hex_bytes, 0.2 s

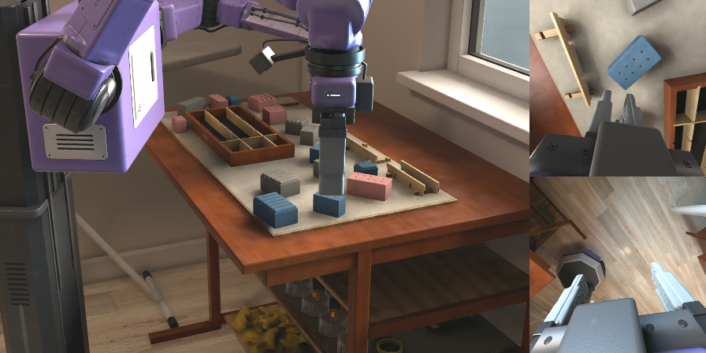R 80 361 919, 0 100 0, -8 0 -100, 94. L 149 601 1810, 0 100 0, -100 0 -2, 20. Base. Camera 679, 0 37 93, 100 1 0

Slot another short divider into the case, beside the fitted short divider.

80080080080080080000086967682B7FF7F2564C90800800800
